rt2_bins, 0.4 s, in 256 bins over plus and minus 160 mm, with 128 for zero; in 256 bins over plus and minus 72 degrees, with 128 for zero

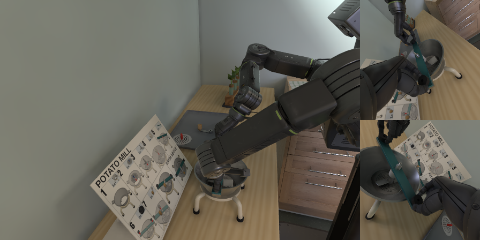R 452 124 993, 0 0 -100, 85 53 -1, 10, tips 12 24 104, 14 57 105, 5 37 55, -8 33 49, -18 33 44. L 438 335 993, 0 0 -100, -22 97 0, 12, tips 13 -21 104, 13 -54 106, 6 -37 55, -9 -34 49, -18 -34 45. Base. Camera 339 841 1498, 33 -82 -47, -94 -33 -7

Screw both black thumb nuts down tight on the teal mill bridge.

0 128 128 128 127 129 157 217 124 115 132 127 141 132 128 128 128 128 128 128 128 128 129 128 128 128 128 128 157 207 127 142 131 126 114 132 128 128 129 128 128 128 128 128 128 128 128 128
